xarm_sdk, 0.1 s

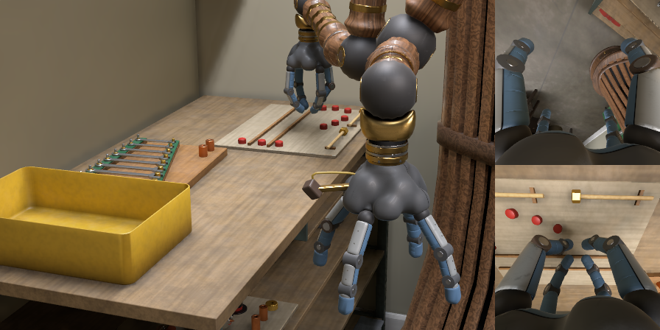R 9 -654 88, 0 0 -100, 100 -4 0, 31, tips 0 -25 179, 25 0 179, 0 25 179, -25 0 179. L 477 328 105, -1 0 -100, 44 -90 0, 195, tips 0 110 179, 110 0 179, 0 -110 179, -110 0 179. Base. Camera 1157 1236 653, -43 -85 -32, -89 46 -2
right.set_servo_cartesian([8.9, -654.1, 88.2, 179.9, -0.2, 87.7])
right.set_gripper_position(133)
right.move_thumb(0.0, -25.0, 179.0)
right.move_index(24.8, -0.2, 178.5)
right.move_middle(-0.1, 25.1, 179.1)
right.move_ring(-25.2, -0.3, 178.9)
left.set_servo_cartesian([476.7, 328.1, 104.8, 180.0, 0.3, 26.2])
left.set_gripper_position(850)
left.move_thumb(0.0, 109.7, 178.8)
left.move_index(109.8, 0.0, 178.8)
left.move_middle(0.0, -109.8, 178.8)
left.move_ring(-109.8, 0.0, 178.8)
base.move(0.0, 0.0, 0.0)

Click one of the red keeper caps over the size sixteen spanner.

right.set_servo_cartesian([-39.6, -671.2, 83.4, 179.9, -0.3, 87.2])
right.move_thumb(0.0, -25.1, 179.0)
right.move_index(25.3, -0.5, 179.2)
right.move_middle(-0.5, 25.7, 178.8)
right.move_ring(-25.0, -0.4, 178.8)
left.set_servo_cartesian([476.5, 328.1, 105.0, 180.0, 0.3, 26.2])
base.move(0.0, -0.1, 0.0)
